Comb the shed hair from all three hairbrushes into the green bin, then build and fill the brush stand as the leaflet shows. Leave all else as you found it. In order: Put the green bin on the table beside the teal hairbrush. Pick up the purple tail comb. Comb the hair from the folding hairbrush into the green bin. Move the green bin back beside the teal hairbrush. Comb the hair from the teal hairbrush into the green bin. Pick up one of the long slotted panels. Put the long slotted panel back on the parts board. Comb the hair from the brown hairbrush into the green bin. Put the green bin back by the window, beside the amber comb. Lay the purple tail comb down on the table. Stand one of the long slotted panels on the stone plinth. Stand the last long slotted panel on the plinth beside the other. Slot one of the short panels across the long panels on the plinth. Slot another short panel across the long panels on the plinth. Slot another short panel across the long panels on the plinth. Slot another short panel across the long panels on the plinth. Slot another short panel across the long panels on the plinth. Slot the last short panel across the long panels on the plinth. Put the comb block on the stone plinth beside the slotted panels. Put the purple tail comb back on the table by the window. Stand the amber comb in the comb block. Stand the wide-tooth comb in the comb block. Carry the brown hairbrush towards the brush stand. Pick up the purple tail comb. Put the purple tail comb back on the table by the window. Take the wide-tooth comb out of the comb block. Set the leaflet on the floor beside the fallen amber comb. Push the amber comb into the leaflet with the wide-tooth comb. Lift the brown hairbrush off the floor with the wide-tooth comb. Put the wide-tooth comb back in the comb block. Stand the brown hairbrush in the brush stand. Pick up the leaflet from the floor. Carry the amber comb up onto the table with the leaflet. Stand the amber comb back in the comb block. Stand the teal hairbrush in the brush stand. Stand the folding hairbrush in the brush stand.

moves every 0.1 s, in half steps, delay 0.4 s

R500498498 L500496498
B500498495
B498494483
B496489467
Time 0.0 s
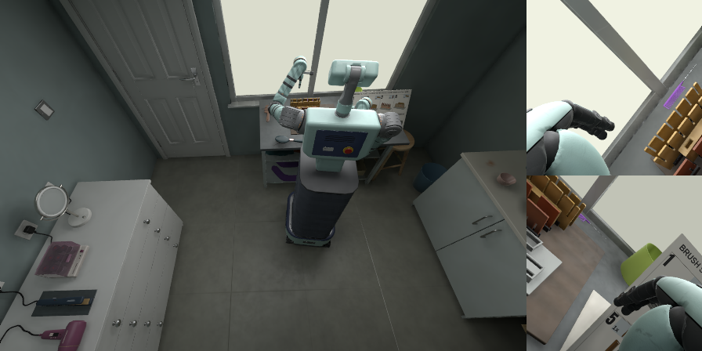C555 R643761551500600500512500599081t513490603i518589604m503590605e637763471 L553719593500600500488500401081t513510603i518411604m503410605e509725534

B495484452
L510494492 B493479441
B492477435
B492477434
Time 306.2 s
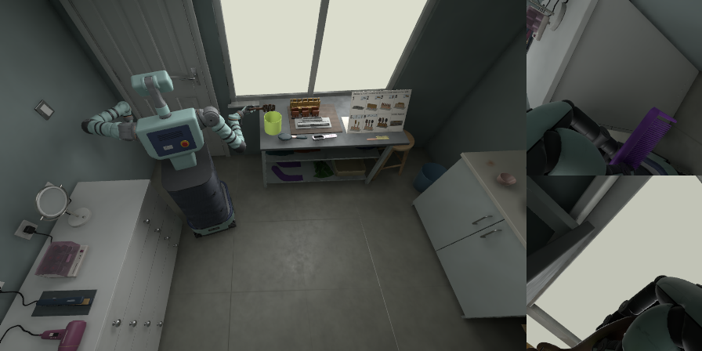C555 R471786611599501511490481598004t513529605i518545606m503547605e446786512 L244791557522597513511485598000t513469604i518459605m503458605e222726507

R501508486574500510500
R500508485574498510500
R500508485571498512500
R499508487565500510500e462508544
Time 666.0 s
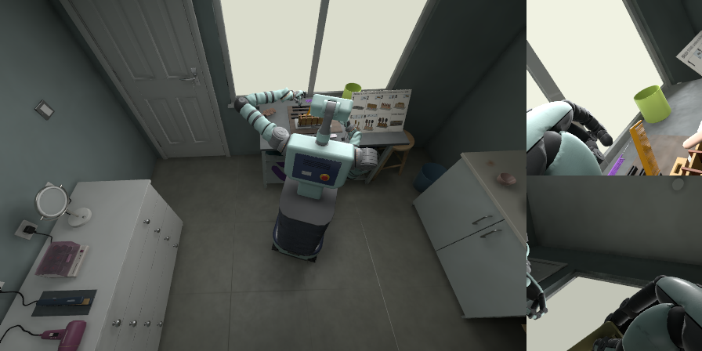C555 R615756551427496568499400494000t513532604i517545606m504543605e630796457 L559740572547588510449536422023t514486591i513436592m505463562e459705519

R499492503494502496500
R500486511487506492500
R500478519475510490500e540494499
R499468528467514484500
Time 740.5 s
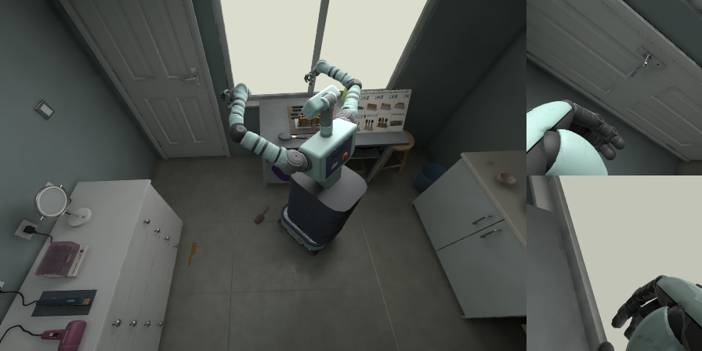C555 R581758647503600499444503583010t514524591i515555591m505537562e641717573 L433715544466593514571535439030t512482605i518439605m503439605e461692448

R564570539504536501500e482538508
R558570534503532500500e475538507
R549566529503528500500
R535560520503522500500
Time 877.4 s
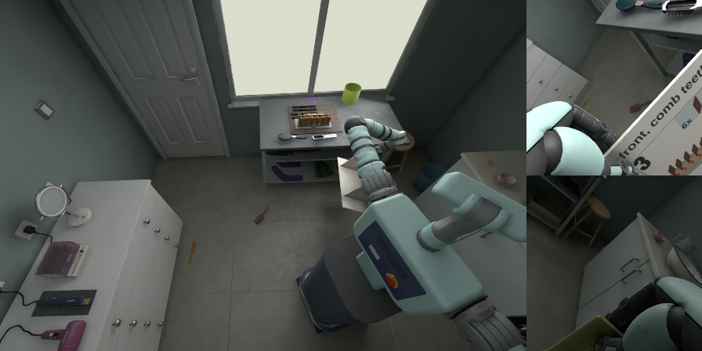C555 R736775243502600505542495591000t513533604i519544606m504546605e673699184 L647755451520598496597480485000t513465605i518454605m503454605e596676437

R458578498499466499500 L536542466500468500500
R453572496499466499500 L538542467500468500500
R448560494499468499500 L539540466501468499500
R436534488497470497500e483508497 L539538466501468499500
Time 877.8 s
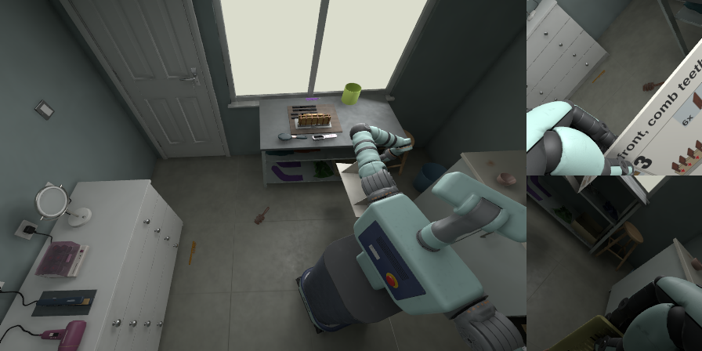C555 R728794243502600505517495598000t513533604i519544606m504546605e670714188 L656765444520598501598480510000t513465605i518454605m503454605e606687437

R425510483496472496500 L539540466500468500500
R415496479496474493500 L538540467500468500500
R411488477496474493500 L539540466501468499500
R408484474497474494500 L538540464501468499500
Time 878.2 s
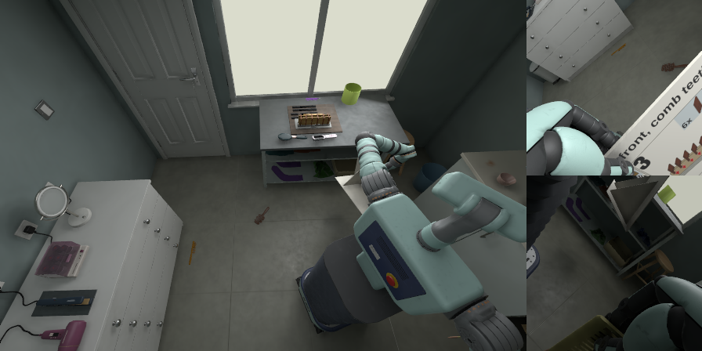C555 R718810242501600505491495600000t513533604i519544606m504546605e668725194 L665776437518598506592481533000t513465605i518454605m503454605e614698434

R409486476497476494500 L535540467500468497500
R418486479497478494500 L528538471500468497500
R429488481499480496500 L518538479501468499500
R449490487499484499500 L505538486501468499500
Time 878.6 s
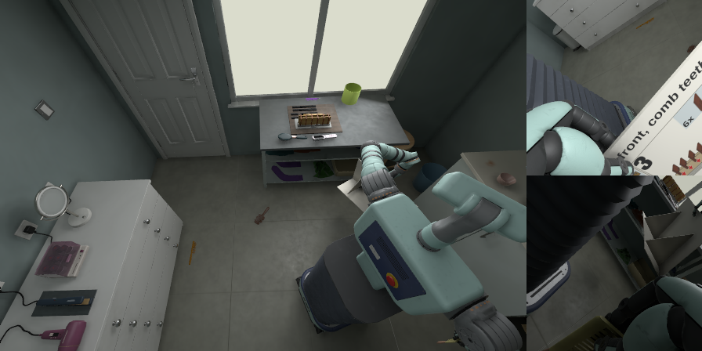C555 R700811238506600502471500596000t513533604i519544606m504546605e659720187 L674786429516598510581481555000t512465605i518454605m503454605e623708429

R470494493 L494536492501468499500
R487496499500498500500 L487534493501468499500
R496498499500498500500 L487534493501468499500
L486532495501468499500
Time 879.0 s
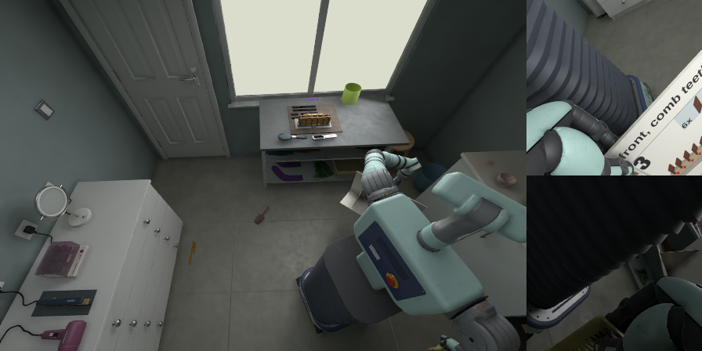C555 R682808233510599501455504589000t513533604i519544606m504546605e651713181 L680795423513598514565481574000t513465605i518454605m503454605e628717422

L486530495501470499500
L489522495501478499500
L493512496501486499500
L496504499
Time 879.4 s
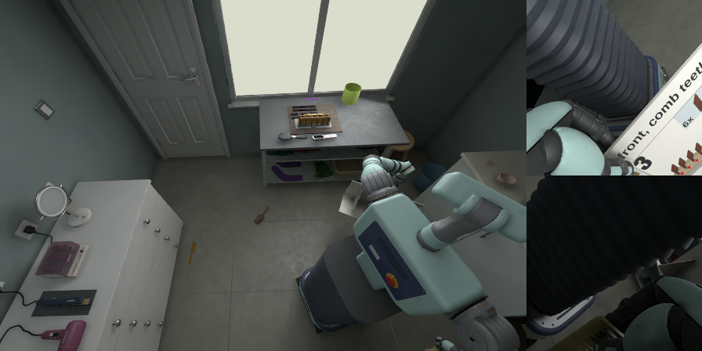C555 R679808232511599501451504587000t513533604i519544606m504546605e649711180 L679804422509598517545480587000t512465605i518454605m503454605e626723419

hold
L500496500500500500500
L499494499
hold
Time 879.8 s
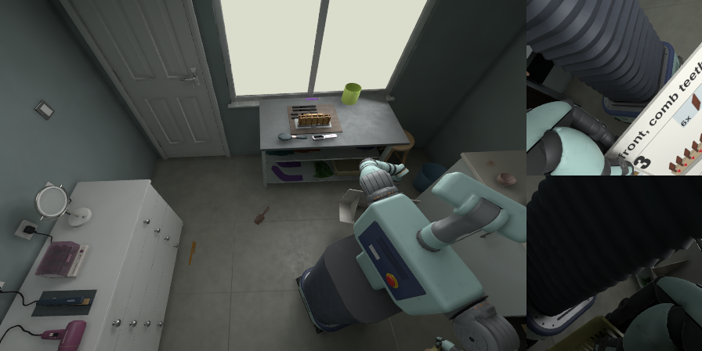C555 R679808232510599501451504587000t513533604i519544606m504546605e649712180 L677810421506598520529479593000t513465605i518454605m503454605e623727417

hold
R499498499 Lt502486495i499510496m501505499
R497498497
hold
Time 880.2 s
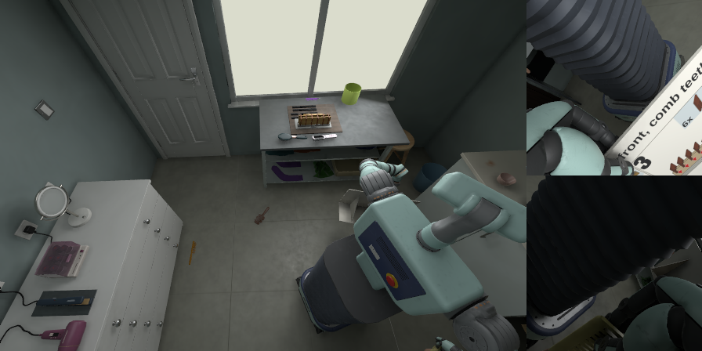C555 R679808232510599501451504587000t513533604i519544606m504546605e650712180 L677811421506598520528479594000t513465605i518454605m503454605e623727417

R499498499
hold
hold
L489494503500498500500
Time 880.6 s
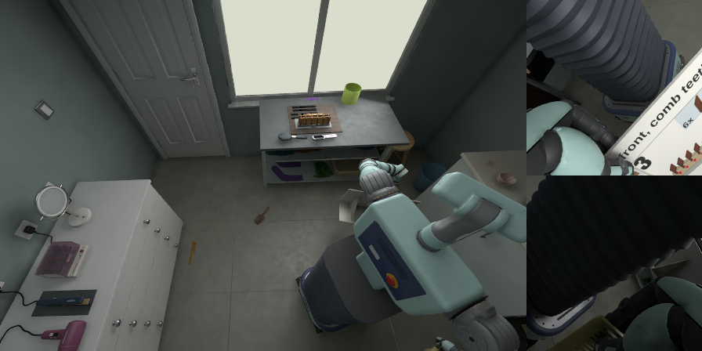C555 R678808232510599501451504587000t513533604i519544606m504546605e649712180 L676810421506598520528479594000t513465605i518454605m503454606e623727417

L476494505500494500500
L456494508500488500500
L439494508500484500500
L428494511499482499500
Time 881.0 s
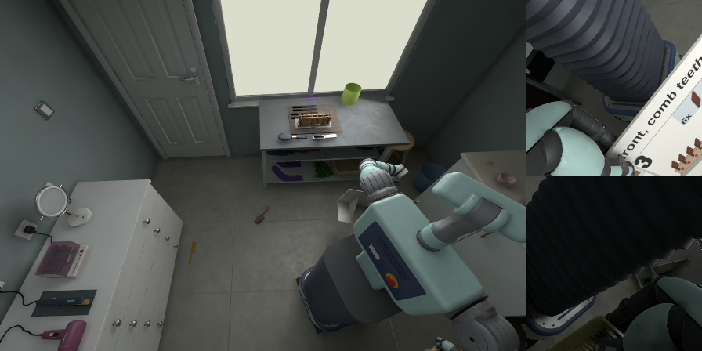C555 R679808232510599501451504587000t513533604i519544606m504546605e649712180 L676810421506598520528479594000t513465605i518454605m504454606e623727417

L422494514499480499500
L427494512500480500500
L437494511500484500500
L453494508499488501500
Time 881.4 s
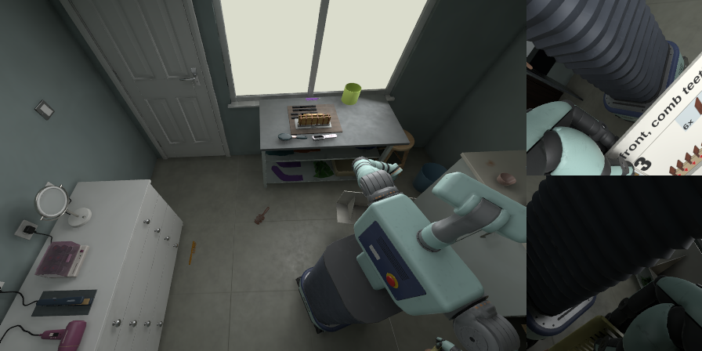C555 R679808232510599501451504587000t513533604i519544606m504546605e649712180 L668810422505598521521479596000t513465605i518454605m504455606e613727420

L470496505499492501500m500506497e469500498
L484496502
hold
hold
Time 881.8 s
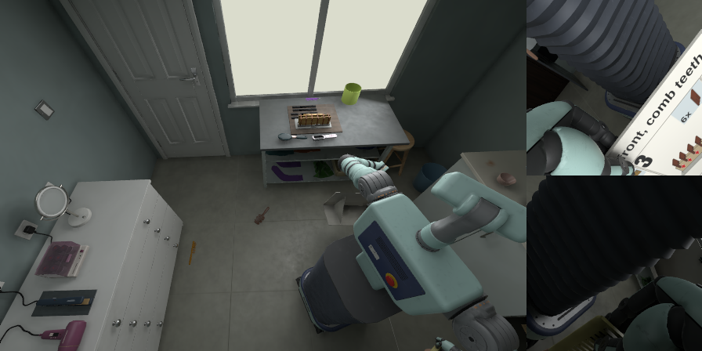C555 R678808232510599501451504587000t513533604i519544606m504546605e649712180 L652809425502598521507479598000t513465605i518454605m504454606e596725423

hold
hold
hold
L500496500
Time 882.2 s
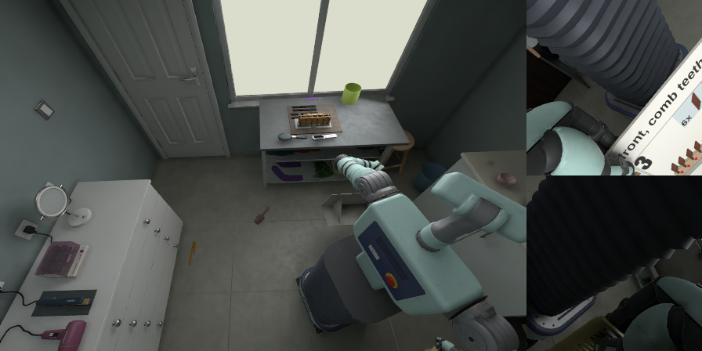C555 R678808232510599501451504587000t513533604i519544606m504546605e649712180 L648809426501598520503480598000t513465605i518454605m503455606e592725423

hold
hold
Rt502509497i498492496m500497498
L499496499 B500501504
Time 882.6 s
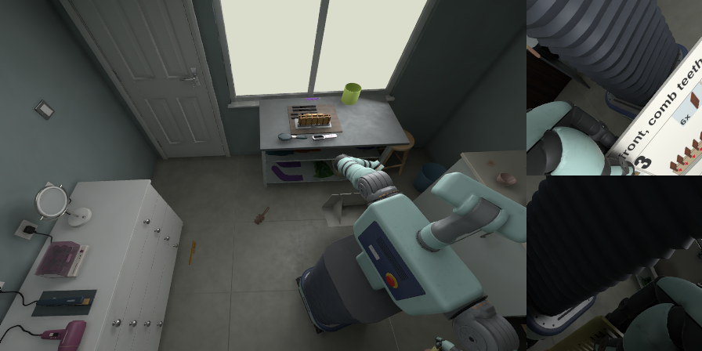C555 R678808232510599501451504587000t513533604i519544606m504546605e649712180 L648809426501598520503480598000t513465605i518454605m503455606e592725423

B499502510
B498503517
B498504524
B498505532
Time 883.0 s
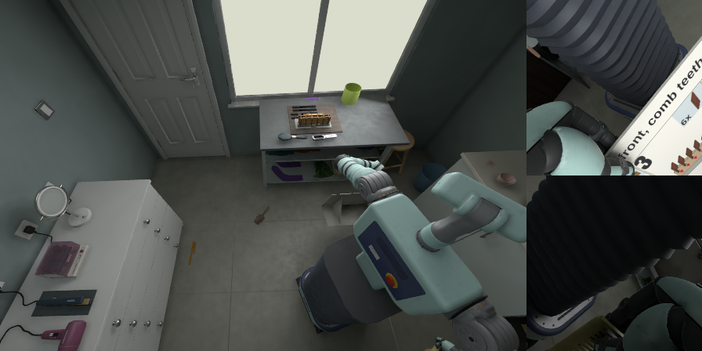C555 R678808232510599501451504587000t513533604i518544605m504546605e649712180 L648809426501598520503480598000t513465605i518454605m503455606e592725423

B497507539
B496508545
B495509550
B495510556
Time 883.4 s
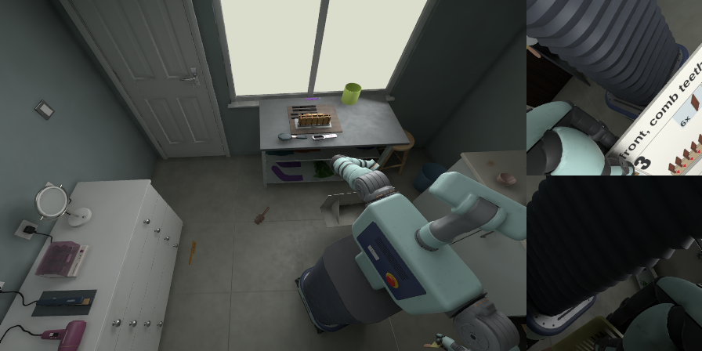C555 R681808236510599502447504585000t513533604i517544605m504545604e654712183 L641809428500598520499480598000t513465605i518454605m503455606e585725423

B495510562
B494511566
B494512570
B493513574
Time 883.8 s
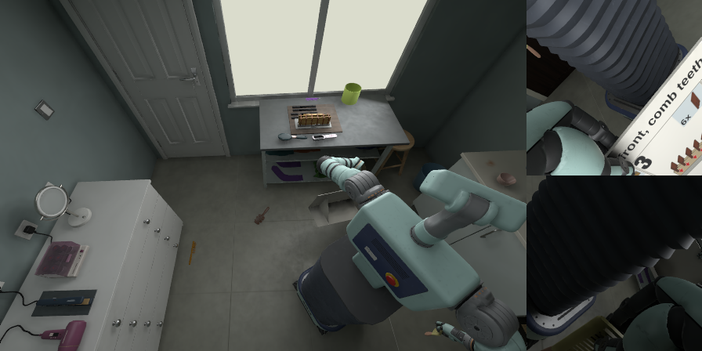C555 R687808249510599503436504577000t513533604i517544605m504545604e667712192 L621809434497598520485480597000t513465605i518454605m503455606e567725421

B493513577
B493513580
B493514581
B492514582
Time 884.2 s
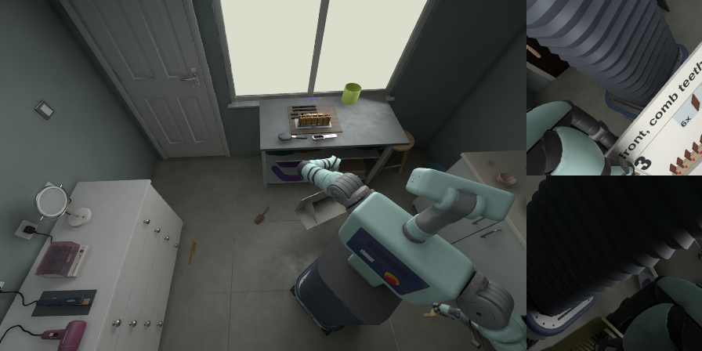C555 R691808265509599505424504565000t513533604i517544605m504545604e684712209 L595809437494598519469480593000t513465605i518454605m503455606e540725413

B492514583
B493514583
B493514582
B492514580
